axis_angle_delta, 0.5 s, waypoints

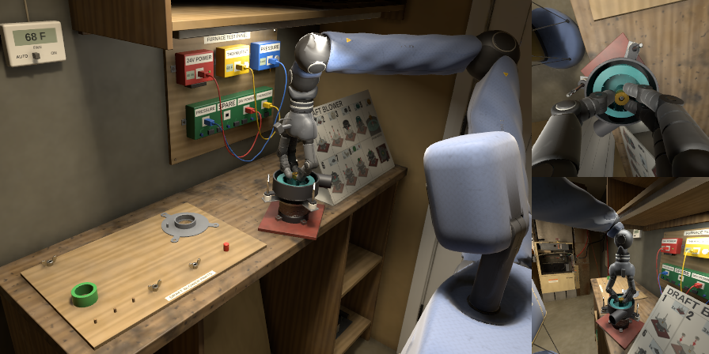R 627 -333 147, -1 1 -100, 97 -25 -1, 11, tips 0 -19 175, 15 13 177, -15 17 177. Base. Camera -30 583 654, 58 -70 -42, -76 -65 4

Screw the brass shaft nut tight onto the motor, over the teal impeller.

position: 0.0 -0.1 0.1; rotation: 0.00 -0.01 1.00 35.7; gripper: 1.8; thumb: 0.0 -0.4 0.0; index: 0.0 0.4 0.0; middle: 0.0 0.3 0.0
base: 0.0 0.0 0.0
